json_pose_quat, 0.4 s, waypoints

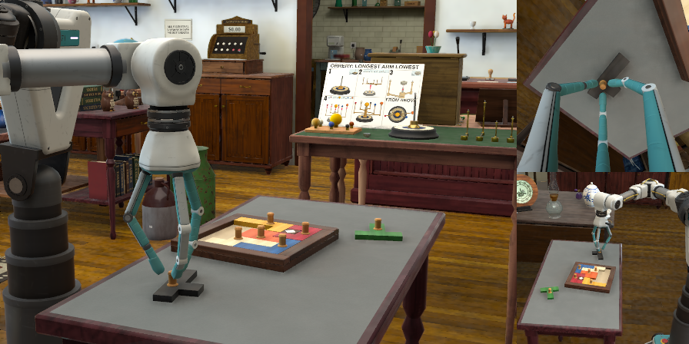R 468 -352 838, 0 0 -100, 98 21 0, 24, tips 0 -18 199, 16 10 199, -16 9 199. Base. Camera 873 -1248 1166, -29 94 -19, 96 29 0
{"arm": {"position": [0.468, -0.352, 0.838], "rotation": [0.001, 0.628, 0.778, 0.001], "gripper": 0.024, "thumb": [0.000, -0.018, 0.199], "index": [0.016, 0.010, 0.199], "middle": [-0.016, 0.009, 0.199]}, "base": [0.000, 0.000, 0.000]}

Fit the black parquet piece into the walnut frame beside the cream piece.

{"arm": {"position": [0.469, -0.352, 0.827], "rotation": [0.000, 0.627, 0.779, 0.003], "middle": [-0.015, 0.009, 0.199]}, "base": [0.000, 0.000, -0.001]}
